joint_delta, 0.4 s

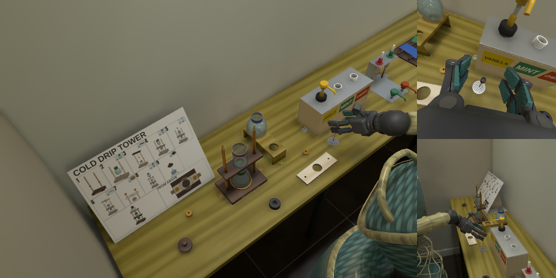R joints 151 78 26 140 49 46 63, 631 -314 892, 75 20 -63, 25 -97 0, 70. Torso joints 482. Camera -28 366 1885, 62 -14 -77, -35 -93 -10

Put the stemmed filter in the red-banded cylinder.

R463482504490459481535500
